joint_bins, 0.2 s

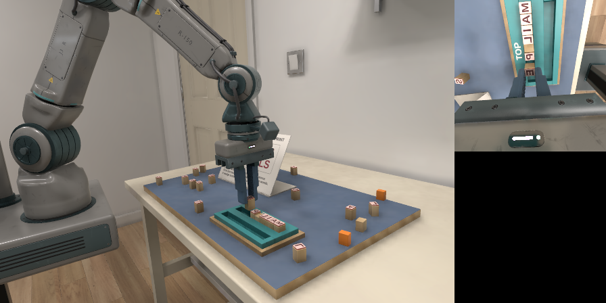R joints 38 26 -6 109 4 45 -141, 408 -322 74, 1 0 -100, -100 -7 -1, 16. Torso joints 421. Base. Camera 109 -812 299, 46 86 -22, 87 -48 -7

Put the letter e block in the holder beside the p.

129 130 128 129 128 126 127 0 128 128 128 128
